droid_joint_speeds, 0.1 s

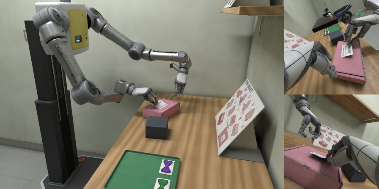R joints 28 14 -81 82 -46 -83 121, 568 22 899, 63 6 -78, 75 -31 58, 0, tips 18 45 133, 28 56 135, 8 55 135, -11 47 60. L joints 49 16 -20 50 73 -86 -63, 683 125 921, -23 -8 -97, -11 99 -5, 10, tips 17 -32 122, 18 -69 123, 7 -47 80, -11 -44 71. Torso joints 902. Base. Camera 764 -1250 1430, -20 92 -35, 98 21 -1

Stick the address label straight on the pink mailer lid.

[-0.09, -0.16, 0.17, -0.05, 0.03, -0.19, 0.10, 1.00, 0.000, 0.000, 0.000, 0.000, 0.000, 0.000, 0.000, 0.000, 0.000, 0.000, 0.000, 0.000, 0.00, 0.00, 0.00, 0.00, 0.00, 0.00, 0.00, 0.91, 0.000, 0.000, 0.000, 0.000, 0.000, 0.000, 0.000, 0.000, 0.000, 0.000, 0.000, 0.000, 0.000, 0.000, 0.000, 0.00]
